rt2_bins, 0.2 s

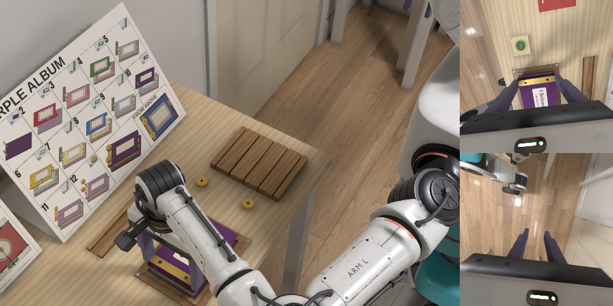R 320 -360 989, 0 0 -100, 100 5 0, 42. L 388 467 880, 0 0 -100, 100 6 0, 99. Base. Camera -36 867 1915, 37 -51 -77, -80 -59 0

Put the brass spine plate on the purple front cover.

0 128 128 128 128 128 128 172 128 128 121 130 128 128 75 128 128 128
